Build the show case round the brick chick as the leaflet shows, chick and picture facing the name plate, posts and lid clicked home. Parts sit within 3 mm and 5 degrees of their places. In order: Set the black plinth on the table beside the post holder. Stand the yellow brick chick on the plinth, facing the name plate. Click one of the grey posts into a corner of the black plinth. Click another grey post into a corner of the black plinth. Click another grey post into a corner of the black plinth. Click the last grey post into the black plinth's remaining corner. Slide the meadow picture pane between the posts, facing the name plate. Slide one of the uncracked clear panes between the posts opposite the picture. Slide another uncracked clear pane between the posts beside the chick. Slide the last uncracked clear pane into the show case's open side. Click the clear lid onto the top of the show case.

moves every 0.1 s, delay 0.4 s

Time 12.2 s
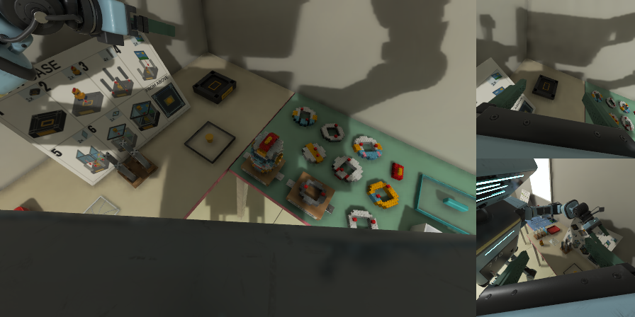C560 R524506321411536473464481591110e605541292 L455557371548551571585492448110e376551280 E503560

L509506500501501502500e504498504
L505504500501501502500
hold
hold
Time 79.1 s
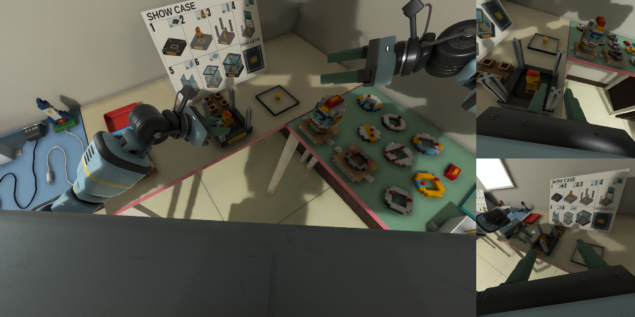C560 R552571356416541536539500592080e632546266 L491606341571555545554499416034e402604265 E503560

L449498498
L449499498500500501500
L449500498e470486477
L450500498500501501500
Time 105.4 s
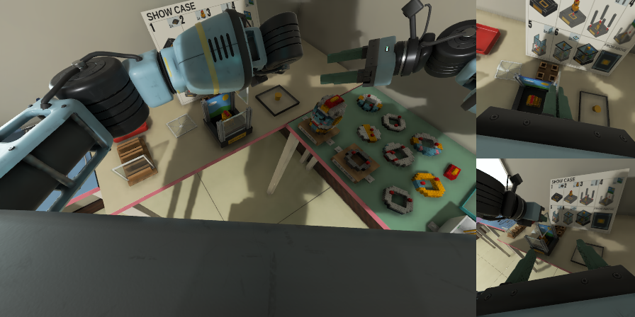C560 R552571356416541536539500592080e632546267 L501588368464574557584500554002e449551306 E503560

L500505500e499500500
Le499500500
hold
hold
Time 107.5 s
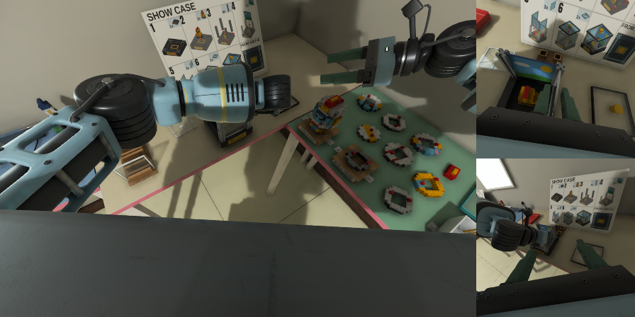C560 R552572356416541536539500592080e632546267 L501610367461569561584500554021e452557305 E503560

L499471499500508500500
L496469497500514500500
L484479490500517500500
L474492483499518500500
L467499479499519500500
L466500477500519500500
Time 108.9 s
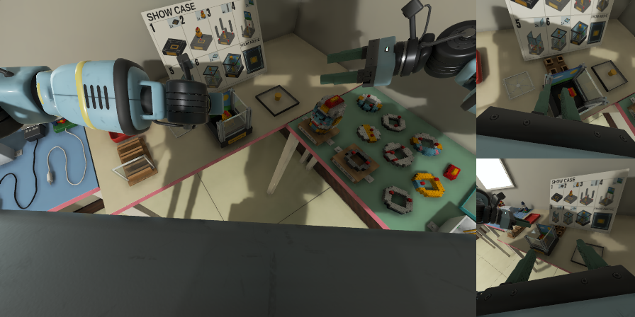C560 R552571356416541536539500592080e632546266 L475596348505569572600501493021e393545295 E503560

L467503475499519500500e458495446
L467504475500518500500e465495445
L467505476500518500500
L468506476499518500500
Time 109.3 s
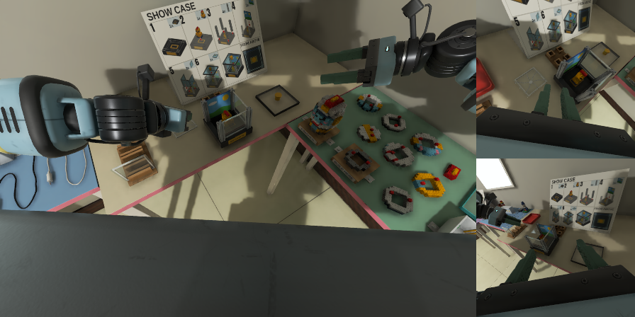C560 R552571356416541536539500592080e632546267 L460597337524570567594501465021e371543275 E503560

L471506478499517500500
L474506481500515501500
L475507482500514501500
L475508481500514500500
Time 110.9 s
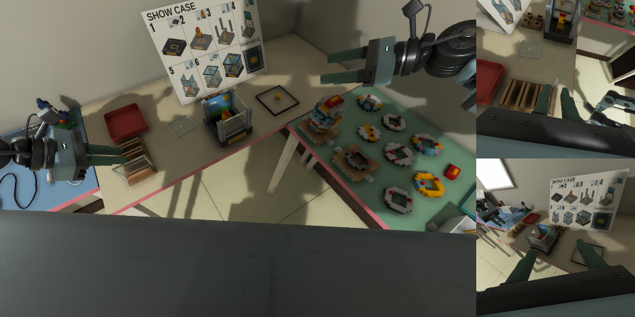C560 R552571356416541536539500592080e632546267 L426604311561570537552500414021e354543227 E503560

L505521501
L502518500501500501500
L500514500
hold
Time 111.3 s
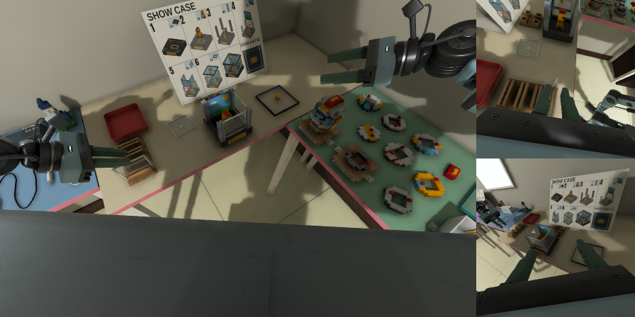C560 R552571356416541536539500592080e632546267 L428609311560571538552502414021e354543231 E503560

L500502500
hold
L500500500500500500479
hold
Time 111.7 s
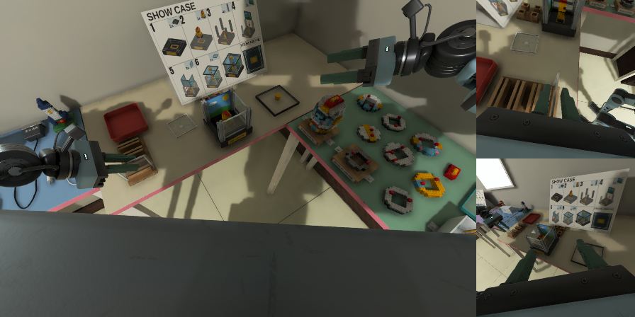C560 R552571356416541536539500592080e632546267 L429616311559571538551504414021e355544234 E503560

hold
hold
hold
hold
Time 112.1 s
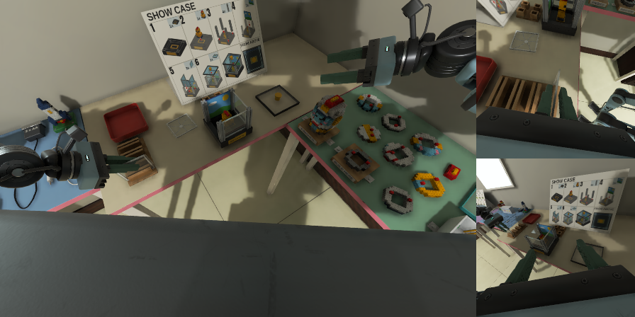C560 R552571356416541536539500592080e632546267 L429616311559571539552504414003e355544234 E503560

L501490499
L502480500
L507476504499495499500
L512477510499489499500
L516480514499486500500
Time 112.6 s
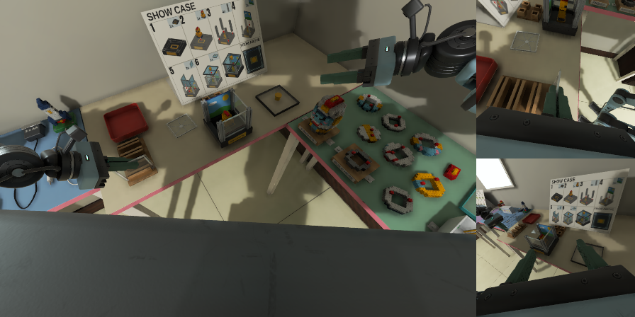C560 R552571356416541536539500592080e632546266 L429615311559571539552504414002e355544233 E503560

L517483515499484500500
L517484516499483499500
L518483517499482499500
L519482518499481499500e509494536
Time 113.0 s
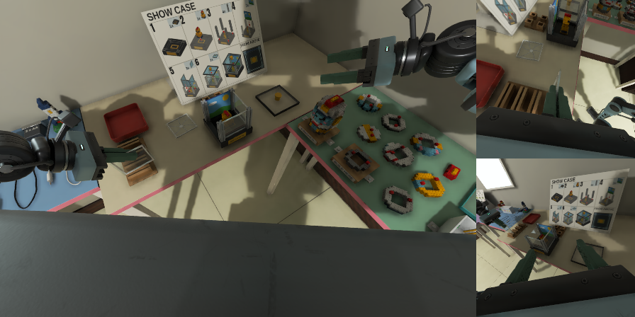C560 R552571356416541536539500592080e632546267 L434605315553572545563503422002e355543235 E503560

L518482518499480499500e512492539
L518483518499480500500e516492543
L519484517499481500500e520493545
L520486517499481499500e524490546
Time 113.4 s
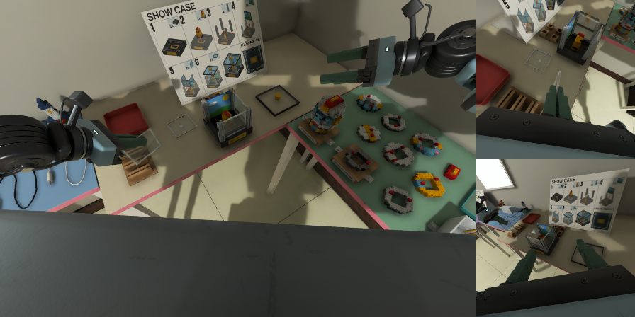C560 R552571356416541536539500592080e632546267 L441598322540572557581501441002e357542247 E503560

L519488517499481499500
L519489517499481500500
L520490517499481500500
L520493517499481500500
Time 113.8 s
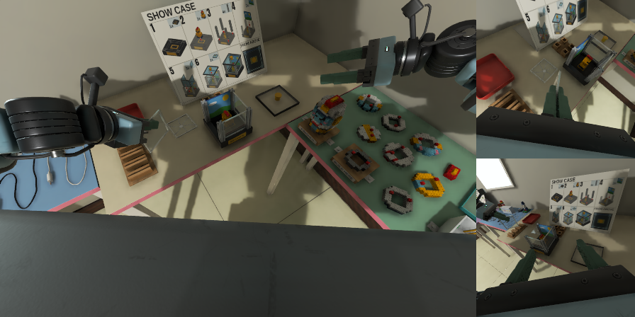C560 R552571356416541536539500592080e632546267 L449591330522573565594501467002e366538266 E503560

L521495517499481499500
L521496518499481499500
L521497518499482500500e544495529
L522499517499482500500e546497526
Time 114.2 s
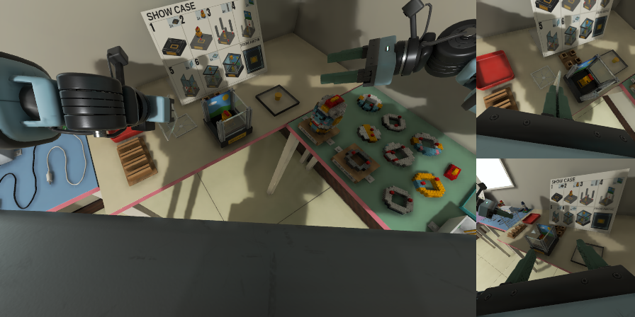C560 R552571356416541536539500592080e632546266 L458586337503573568600500495002e381535285 E503560

L523499517499481500500e544498522
L522500516499482500500
L522500517500482500500
L518502514499484500500
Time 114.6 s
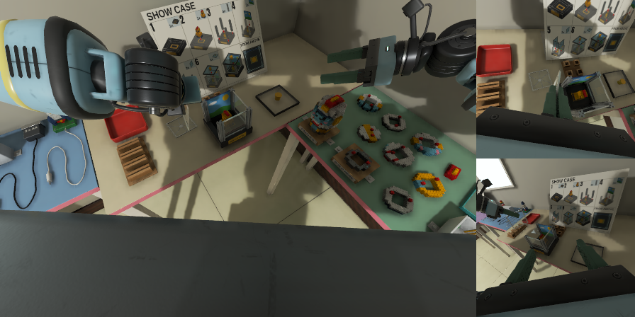C560 R552571356416541536539500592080e632546266 L467585345485574565597500523002e399533298 E503560

L515500511500488499500
L509499506500493499500
L503500502
hold
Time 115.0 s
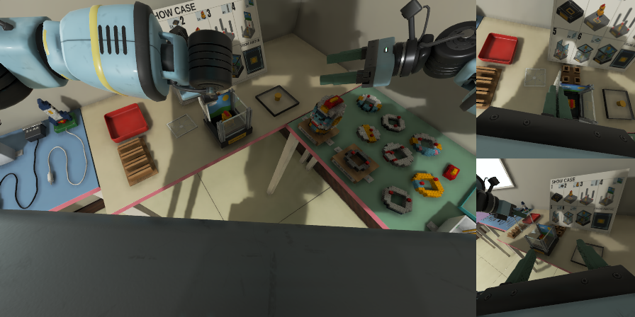C560 R552572356416541536539500592080e632546267 L476586352468575557587500549002e418535305 E503560

hold
hold
L500503499500500501500
L499506498
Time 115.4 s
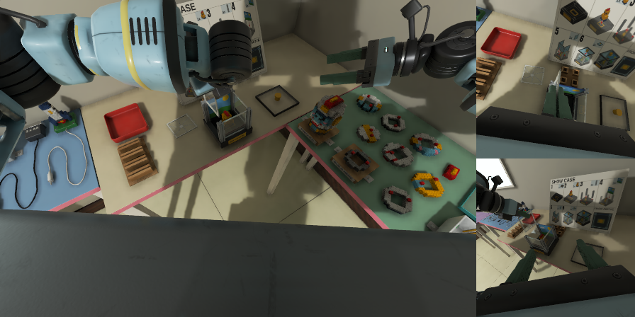C560 R552572356416541536539500592080e632546267 L479586354465576555584500554002e423536306 E503560

L499508499500501501500
L499507500
L500505501
L500503501
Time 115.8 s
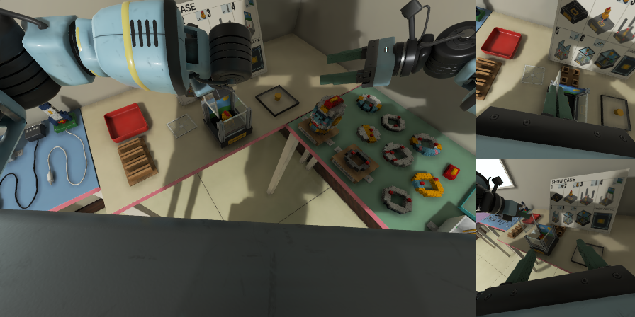C560 R552572356416541536539500592080e632546267 L479587354464575555584500554002e423536307 E503560

L500504501
L500505500
L500504500
hold
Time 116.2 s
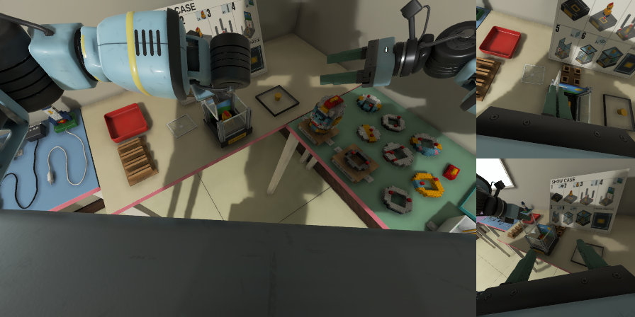C560 R552572356416541536539500592080e632546267 L479590354464575555585501553002e423538307 E503560

hold
hold
L500504499503500502500
L501509497505500504500
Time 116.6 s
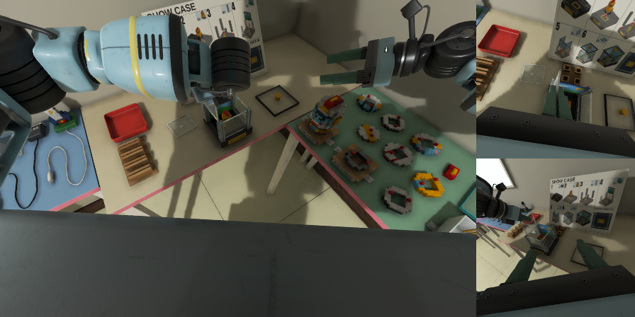C560 R552572356416541536539500592080e632546267 L479591354464575555585501553002e423538307 E503560

L501516498504500503500
L501522499
L500526499501500501500
L500527499
L500525500e503510500
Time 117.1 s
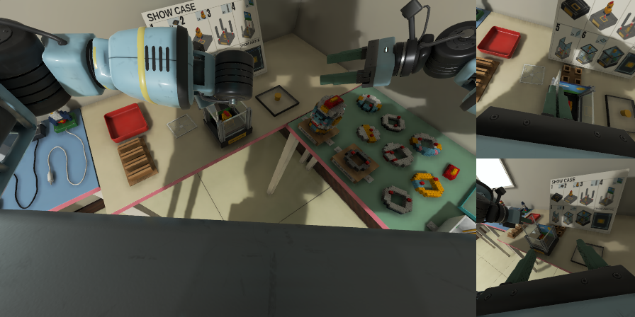C560 R552572356416541536539500592080e632546267 L479595353462571559585501553002e425541307 E503560

L499520500
L499514500
L500509500499500500519
L500505500
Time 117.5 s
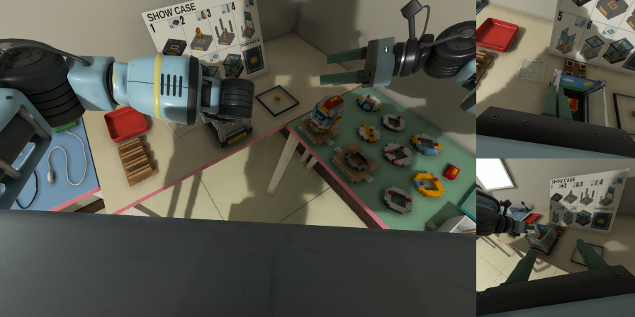C560 R552572356416541536539500592080e632546267 L479606353461570560584501554002e426546307 E503560

hold
L500500500
hold
hold
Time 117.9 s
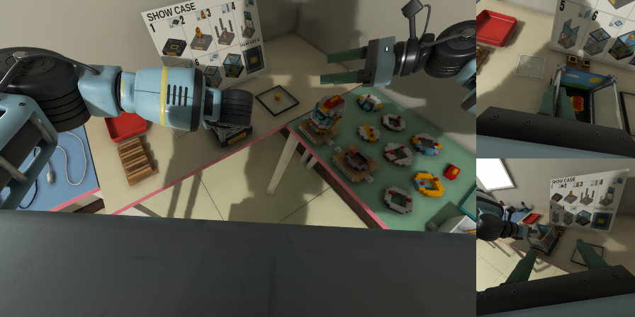C560 R552572356416541536539500592080e632546267 L479610353462571559584501554021e427549307 E503560

L500490500
L500478500
L500464500
L500454500
L500448500
L501446500e496465498
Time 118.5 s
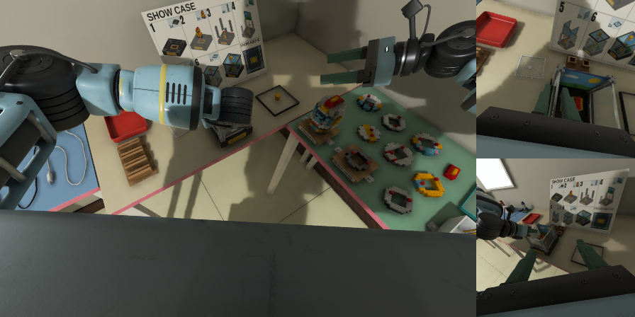C560 R552572356416541536539500592080e632546267 L479606353462571559584501553021e426546307 E503560

L501448500e499457496
L501452500e500456494
L501464499500500500500e501465493
L500477500e501478495
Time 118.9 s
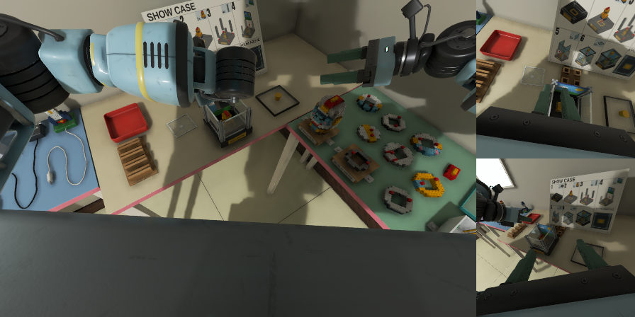C560 R552572356416541536539500592080e632546267 L479584353462571559585501553021e424534307 E503560

L500489500
hold
hold
hold
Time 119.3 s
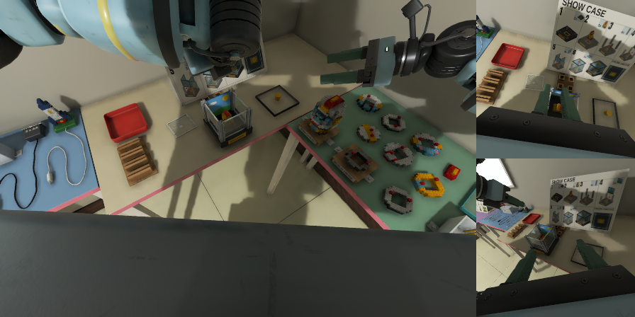C560 R552572356416541536539500592080e632546267 L479568353461571559585501553021e425519304 E503560

B500500499
B503497492
B507492479
B512486463
L503501502500500500500 B517481450
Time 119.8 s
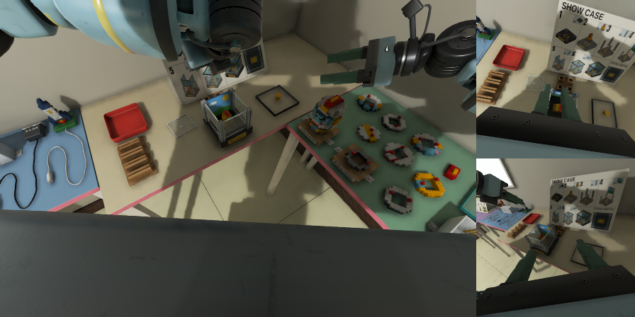C560 R552572356416541536539500592080e632546266 L479567353461571559584501553021e425518304 E503560

B520477439
B522474433
L500500499 B523473429
B523474431
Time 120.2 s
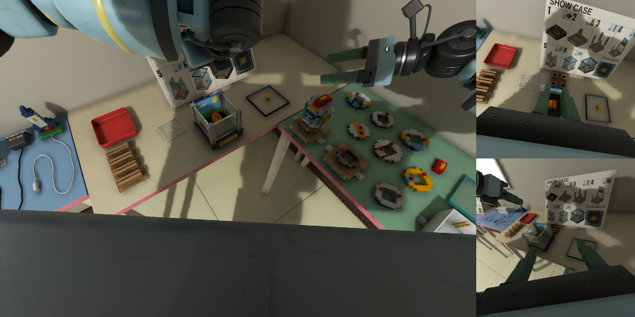C560 R553571356416541536539500592080e635546265 L479567353462571559585501553021e429518307 E503560

B521475434
B518478442
L499499499 B515482452
B511487466
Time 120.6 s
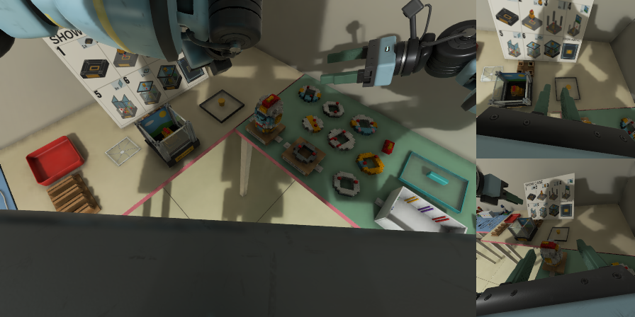C560 R552572356416541536539500592080e635546264 L479567353462571559584501553021e429518307 E503560

B506493481
hold
hold
hold
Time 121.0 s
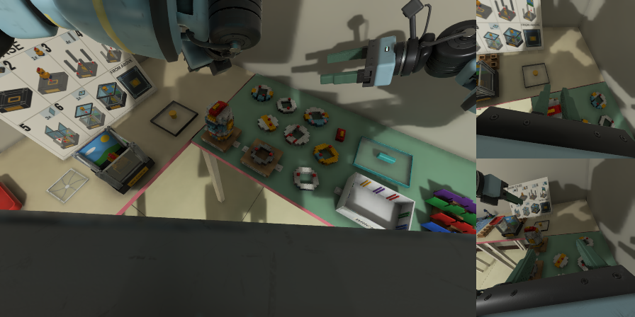C560 R552572356416540536539500592080e633546266 L479567353461571559584501554021e426518305 E503560

hold
hold
hold
hold
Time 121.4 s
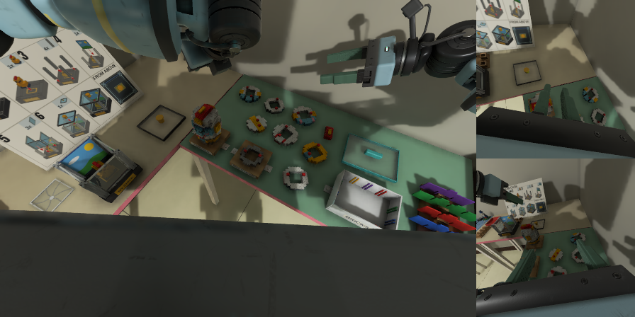C560 R552571356416541536539500592080e632546267 L479567353462571559584501554021e425518304 E503560

L491500502500503500534
L480500505500506500500
L467500508501510500500
L458500511501513500500
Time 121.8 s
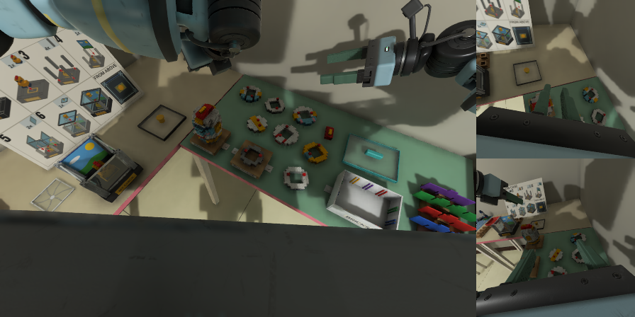C560 R552572356416541536539500592080e632546267 L479567353462571559584501553021e425518304 E503560

L452500512500515500500
L451500512500516500500e442505472
L450500511501516500500e442507466
L450501511501516499500e446512463
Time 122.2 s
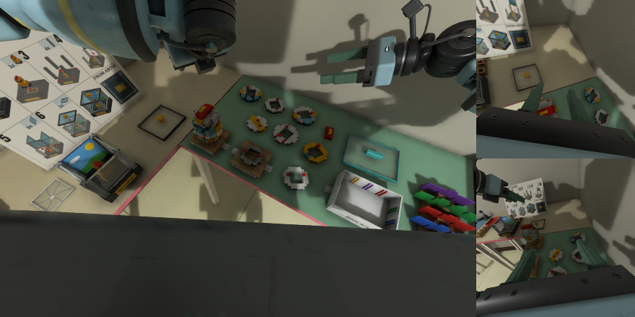C560 R552571356416541536539500592080e632546267 L469567355469570564590501543055e408519299 E503560

L454508511501517500500e454516464
L459516510501518500500e461518465
L468526507501518500500e470519470
L476534506501518500500e478518476
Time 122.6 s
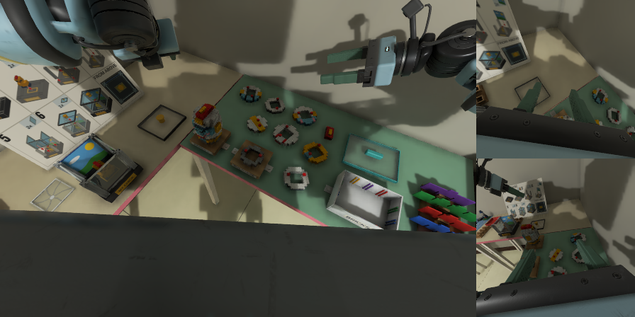C560 R552571356416541536539500592080e632546266 L447567360485570570598500521055e383523285 E503560

L486543504501518500500e487519485
L495548502501518500500e491519490
L500553500501517500500e496518496
L502553499501516500500
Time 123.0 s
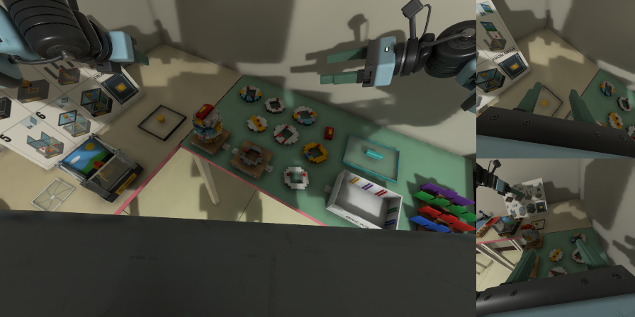C560 R552572356416541536539500592080e632546267 L431576364505569572600500494055e370531272 E503560

L503550499500515500500
L503545498500513500500
L502533499501510500500
L501522499501507500500e504502506
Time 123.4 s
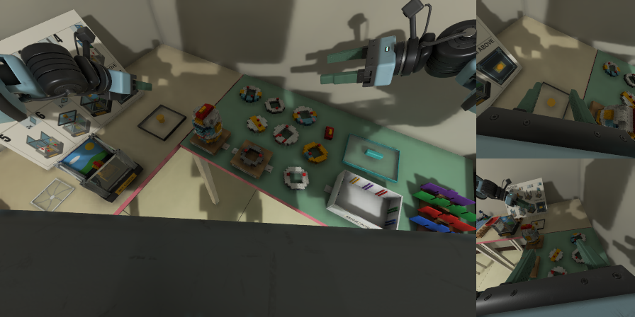C560 R552572356416541536539500592080e632546267 L429598365523568569595500468055e368539270 E503560

L500511500e504498506
Le502499503
hold
hold
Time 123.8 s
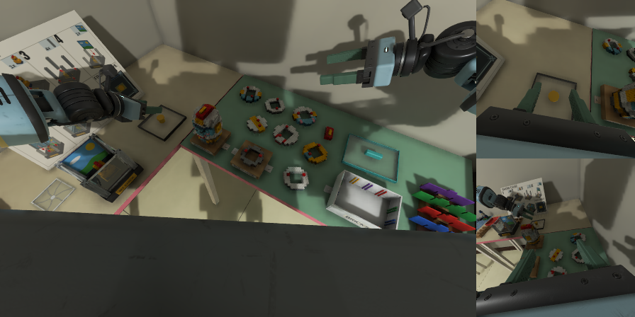C560 R552572356416541536539500592080e632546267 L430615365535568564588500452055e370543273 E503560

hold
L503508502
L505517504
L505521504
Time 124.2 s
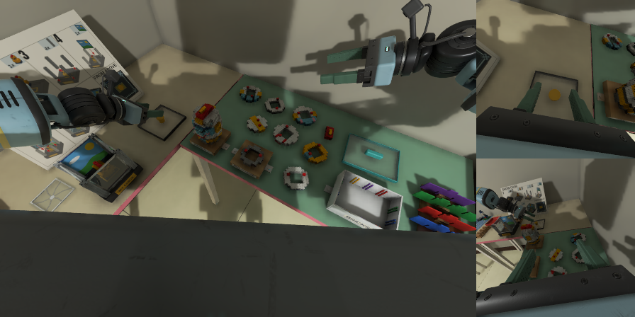C560 R552571356416541536539500592080e632546267 L430616365536568564587500450055e370542273 E503560

L503521503
L501518501
L500513500
L500507500
hold
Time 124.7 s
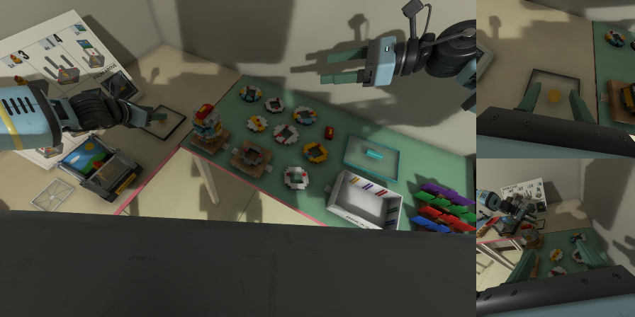C560 R552571356416541536539500592080e632546266 L432623366536568564587500450055e373548276 E503560

hold
L500500499499501500460
L500500500499501500460
L500500501500500500460
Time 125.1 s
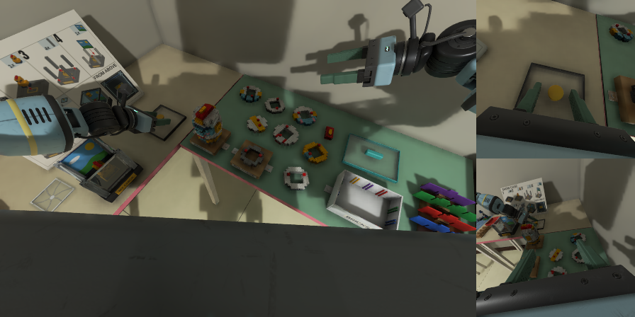C560 R552571356416541536539500592080e632546267 L432628366536568564587500451055e373551276 E503560

L500501500500500500465
hold
hold
hold
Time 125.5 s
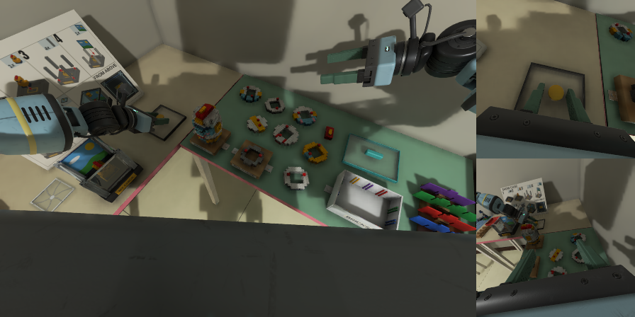C560 R552571356416541536539500592080e632546267 L432628366537568563586500450029e374550277 E503560

hold
L499493498
L498483496
L495473489
L491467479
L488464474e479482470
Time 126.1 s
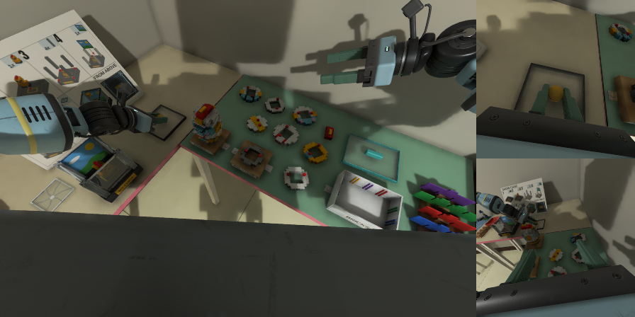C560 R552571356416541536539500592080e632546266 L432627366537568563586500450027e373549276 E503560

L487462473e479482466
L487462472e481487464
L486463471e482491461
L485466469
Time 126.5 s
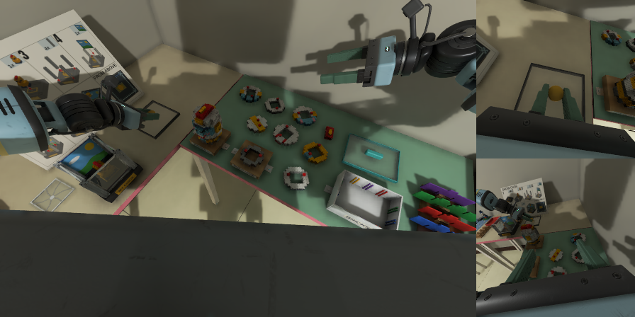C560 R552571356416541536539500592080e632546267 L428614358537568563587500450027e366543267 E503560

L484470466
L482477463
L480486460
L478496458
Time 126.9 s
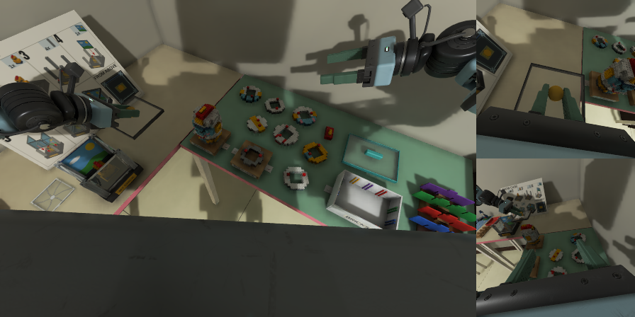C560 R552572356416541536539500592080e632546267 L422598345537568563586500450027e358539250 E503560

L478504457e500520443
L480508461e503519446
L483509467e506514455
L487507475
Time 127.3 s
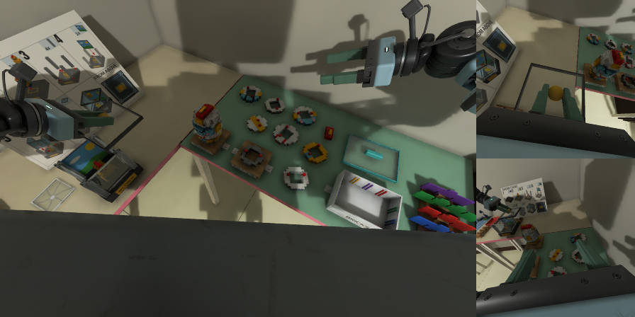C560 R552572356416541536539500592080e632546267 L413592328537568563586500450027e354544226 E503560

L492505484
L496503493
L499501498
hold
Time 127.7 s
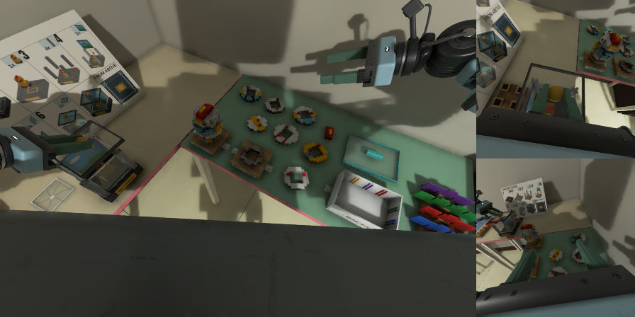C560 R552571356416541536539500592080e632546267 L406595313537568563586500449027e357550207 E503560

hold
hold
L500504500
L501509500
L501510500
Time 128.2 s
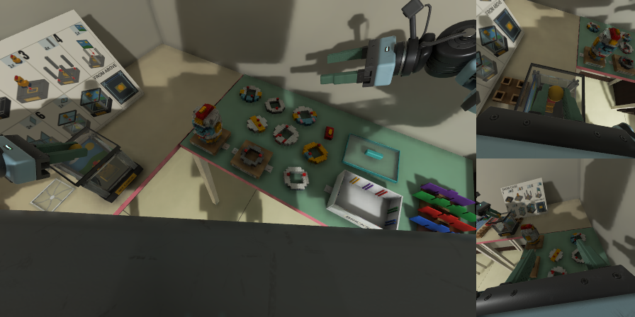C560 R552571356416541536539500592080e632546267 L405596311537568563586500449027e357550204 E503560

L500509500
L500511500
L500514500
L499517499
L499521499e499502503
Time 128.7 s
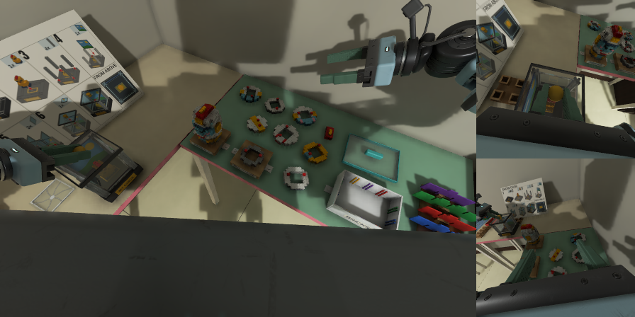C560 R552571356416541536539500592080e632546267 L405599311537568563586500449027e357550205 E503560

L500521499
L500519499
L500513499
L500506499
